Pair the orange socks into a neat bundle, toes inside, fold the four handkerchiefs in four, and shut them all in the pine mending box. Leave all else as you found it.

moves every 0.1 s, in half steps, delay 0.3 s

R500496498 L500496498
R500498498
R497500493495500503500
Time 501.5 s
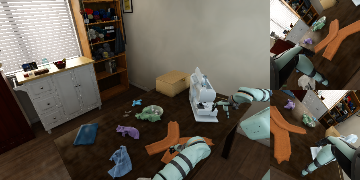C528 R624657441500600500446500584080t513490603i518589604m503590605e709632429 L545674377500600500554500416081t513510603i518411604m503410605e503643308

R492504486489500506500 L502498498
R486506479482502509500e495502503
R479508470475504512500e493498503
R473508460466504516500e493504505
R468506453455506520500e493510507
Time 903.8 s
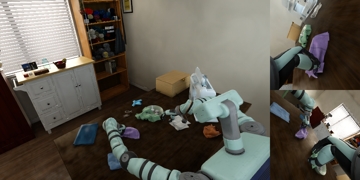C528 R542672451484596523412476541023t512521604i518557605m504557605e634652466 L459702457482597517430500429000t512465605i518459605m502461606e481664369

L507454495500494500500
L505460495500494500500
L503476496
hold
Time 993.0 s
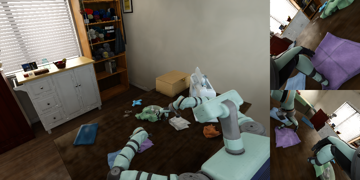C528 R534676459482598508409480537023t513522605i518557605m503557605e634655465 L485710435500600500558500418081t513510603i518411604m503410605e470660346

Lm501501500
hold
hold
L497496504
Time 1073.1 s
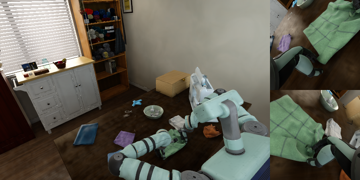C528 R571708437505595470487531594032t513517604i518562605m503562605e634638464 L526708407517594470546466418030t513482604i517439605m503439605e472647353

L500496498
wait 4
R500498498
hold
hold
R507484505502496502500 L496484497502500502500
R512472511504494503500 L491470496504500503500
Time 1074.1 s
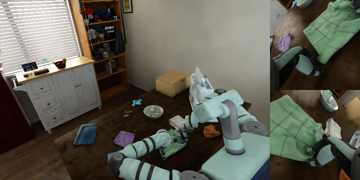C528 R571708437505595470487531594032t513517604i518562605m503562605e634638464 L526708406517594470546466418030t513482604i517439605m503439605e472647353

R516466511506494501500 L491464496506502503500
R514464511506492499500 L490464498506502503500
R508466512506490501500 L491466504506502503500
R504468511508488502500 L494468509507504503500
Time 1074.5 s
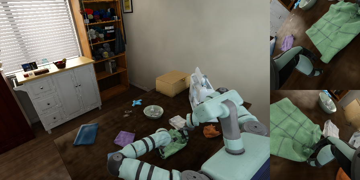C528 R573704438505596472483529594032t513517604i518562605m503562605e637636464 L525704406516595472546468417030t513482604i517439605m503439605e472645351

R500470508508486502500 L495470513507506505500
R498470508506486501500 L495474517509506506500
R496472509506486503500 L498478522509506504500
R496476511506488503500 L499480524507504503500
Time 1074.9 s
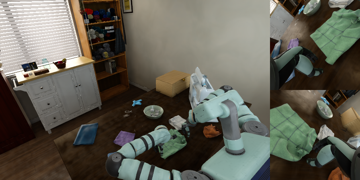C528 R574697441506597477475523594032t513517604i518562605m503562605e642633463 L523697408513596476545473415030t513482604i517439605m503439605e472641349

R496482509506490501500 L499484524507504503500
R497486507506492501500 L500488522506504503500
R497490504502494500500 L502492513504502503500
hold
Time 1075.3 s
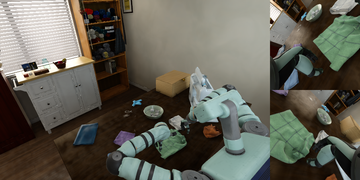C528 R573692444507598482466519592032t513517604i518562605m503562605e645631463 L522693413509598482542480412030t513482604i517439605m503439605e472640350

hold
hold
R492504490504500503500t500497500i500503500m500503500e481514502
R483510484506500503500
R478514479507500503500
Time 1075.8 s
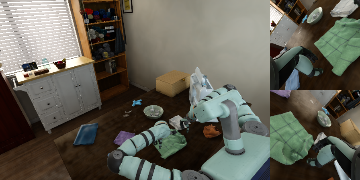C528 R573691445507598484462518591032t513517604i518562605m503562605e645631463 L522692416507598484541482411030t513482604i517439605m503439605e473640352

R476520479507500503500
R479524480507500503500
R483526480507500503500
R485528483507500503500
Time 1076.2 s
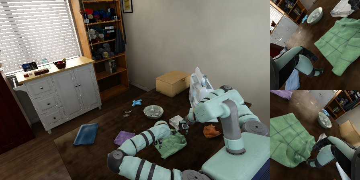C528 R569694443506599488462514592037t513515604i518564605m503565605e639632463 L522692416507598484541482411030t513482604i517439605m503439605e473640351

R488530488506500503500
R492532490
R493532493502500502500
R497530495
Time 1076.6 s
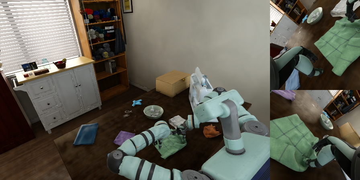C528 R565700439503600493462508592038t513514604i518564605m503565605e630635463 L522692416507598484541482411030t513482604i517439605m503439605e473640351

R499524496502500500500
R501514496
hold
hold
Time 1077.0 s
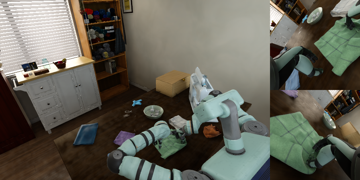C528 R563708438502600495462506592038t513514604i518564605m503565605e626641463 L522692416507598484541482411030t513482604i517439605m503439605e473640351

hold
Rt500505501i500495500m500495500
hold
Rt500505500i500495500m500495500
Rt500506500i500495500m500494500
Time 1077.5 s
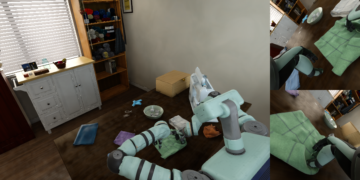C528 R563710438503600495462505592038t513514604i518564605m503565605e625642463 L522692416507598484541482411030t513482604i517439605m503439605e473640351

Rt500505500i500495500m500495500
Rt500505500i500495500m500494500
Rt500505500i500495500m500494500
Rt500505500i500495500m500494500
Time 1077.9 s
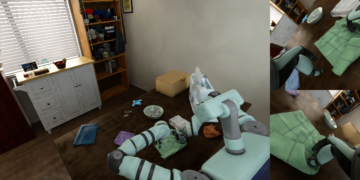C528 R563710438503600495462505592026t513520605i518559605m503559605e625642463 L522692416507598484541482411030t513482604i517439605m503439605e473640351

Rt500505500i500494500m500494500
Rt499505500i500494500m500494500
Rt499506500i500494500m500494500
Rt500506500i500494500m500494500
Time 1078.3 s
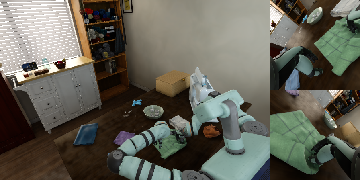C528 R563710438503600495462505592013t513526605i518552606m503551606e625642463 L522692416507598484541482411030t513482604i517439605m503439605e473640351

Rt500506499i500494499m500494499
Rt500507499i500493498m500494499
Ri500493498m500495499
Rt501505498i500497499m501498499
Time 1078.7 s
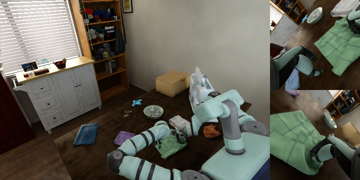C528 R563710438503600495462505592001t512532605i518546606m503544606e625642463 L522692416507598484541482411030t513482604i517439605m503439605e473640351

Rt501510497i499493498m501496498
Rt502515495i499491496m501495497
Ri499492497
hold
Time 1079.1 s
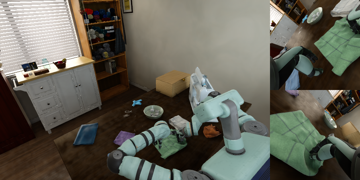C528 R563710438503600495462505592000t512532606i518543606m503541606e625642463 L522692416507598484541482411030t513482604i517439605m503439605e473640351

hold
hold
hold
R502496500
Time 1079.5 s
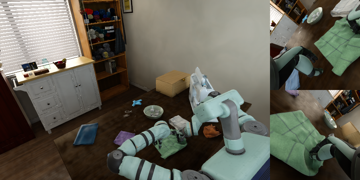C528 R563710438503600495462505592000t512533605i519542605m503541606e625642463 L522692416507598484541482411030t513482604i517439605m503439605e473640351

hold
R502498498
hold
hold
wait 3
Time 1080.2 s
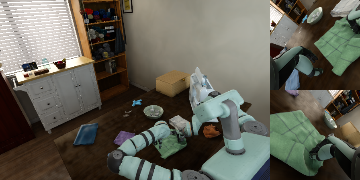C528 R563710438503600495462505592000t512533605i519542605m503541606e625642463 L522692416507598484541482411030t513482604i517439605m503439605e473640351

R502498500
hold
R502496498
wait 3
R505488497496500499500
R509478496492498498500
R511474496493498497500
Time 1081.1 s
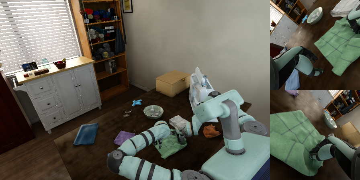C528 R563710438503600495462505592000t512533605i519542605m503541606e626642463 L522692416507598484541482411030t513482604i517439605m503439605e473640351

R511474496493498497500
R511474496493498497500
R509476496493500497500
R507484497494500497500
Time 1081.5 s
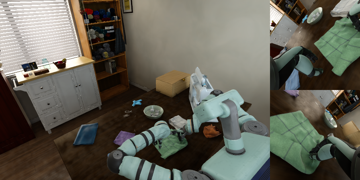C528 R565706437504599491461510592000t512533605i519542605m503541606e628640464 L522692416507598484541482411030t513482604i517439605m503439605e473640351

hold
hold
hold
hold
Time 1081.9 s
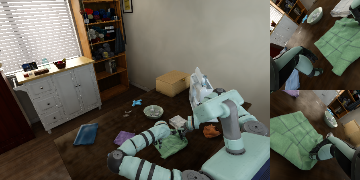C528 R566702437507599486461516591000t512533605i519542605m503541606e632637464 L522692416507598484541482411030t513482604i517439605m503439605e473640351

R505492497498498500500
R507486495494498497500
R509484496493496497500
R509484494493496497500
R509484494493496497500
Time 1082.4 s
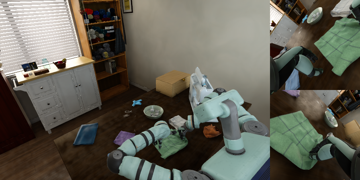C528 R567702436507599485460517590000t512533605i519542605m503541606e632637464 L522692416507598484541482411030t513482604i517439605m503439605e473640351

R511484494491496496500
R514484492491496494500
R514486492491496494500
R512488492489494496500
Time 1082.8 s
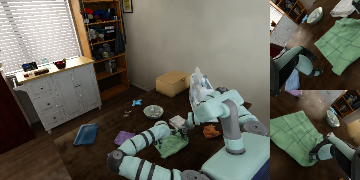C528 R569699435511597479458524588000t512533605i519542605m503541606e635635464 L522692416507598484541482411030t513482604i517439605m503439605e473640351

R512492492489494496500
R516496493489496494500
R516498491489494492500
R516498491491494492500
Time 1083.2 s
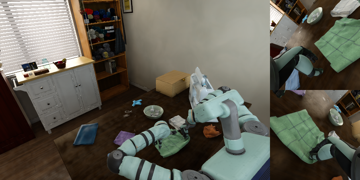C528 R571696433515595472456532584000t512533605i519542605m503541606e639634464 L522692416507598484541482411030t513482604i517439605m503439605e473640351

R516498491489494494500
R516500489489494494500
R518500489489496494500
R518500489489496494500
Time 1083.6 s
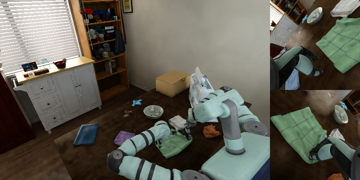C528 R575696432521591465454541579000t512533605i519542605m503541606e641634464 L522692416507598484541482411030t513482604i517439605m503439605e473640351

R518502489489494492500
R518502489491494492500
R516502489491494494500
R516506489489496494500
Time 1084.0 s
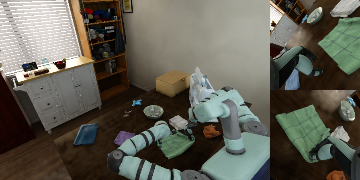C528 R579697429527587458453550573000t512533605i519542605m503541606e644635464 L522692416507598484541482411030t513482604i517439605m503439605e473640351

R518510489491496492500
R516514489491496492500
R516516489491496494500
R516518491493498495500
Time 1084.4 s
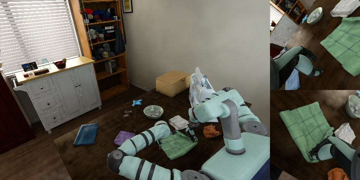C528 R583698427533582453453557567000t512533605i519542605m503541606e646637464 L522692416507598484541482411030t513482604i517439605m503439605e473640351

R514518491493498495500
R512518490493496495500
R512516490494498497500
R509508494
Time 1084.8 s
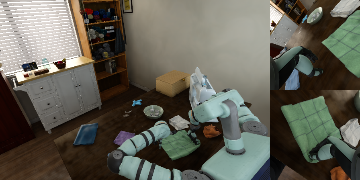C528 R586703425538577449455564562000t512533605i519542605m503541606e647640464 L522692416507598484541482411030t513482604i517439605m503439605e473640351

hold
R500498498500498498500
hold
R500496498500500500500
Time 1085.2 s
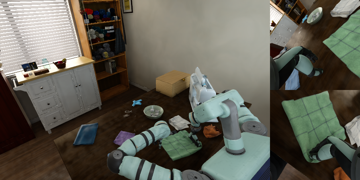C528 R588706423540575447455567560000t512533605i519542605m503541606e648642465 L522692416507598484541482411030t513482604i517439605m503439605e473640351

L504498499t500501500i500499500m500499500
L518500503502502500500
L533504508506504501500
L543510510507504503500
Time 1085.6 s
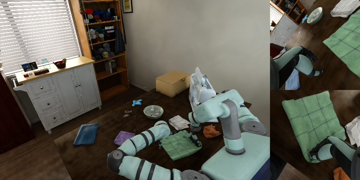C528 R588706423541574447455567559000t512533605i519542605m503541606e647642465 L522692416507598484541482411030t513482604i517439605m503439605e473640351

L545514511507506503500
L545518511508506502500
L543524508508506502500
L537526507507506503500
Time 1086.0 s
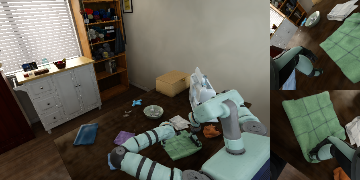C528 R588706423541574447455567559000t512533605i519542605m503541606e647642465 L529695418505599488539487409032t513483604i517438605m503438605e475641357

L533528506507506503500
L529532506508506502500
L524534505508504502500
L516532501506502503500
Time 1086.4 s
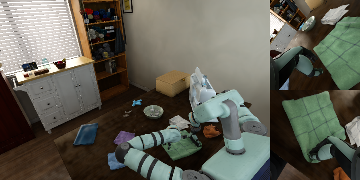C528 R588706423541574447455567559000t512533605i519542605m503541606e647642465 L538701420502600493535492407032t513483604i517438605m503438605e479645366

L512530500504502501500
L508518500
hold
hold
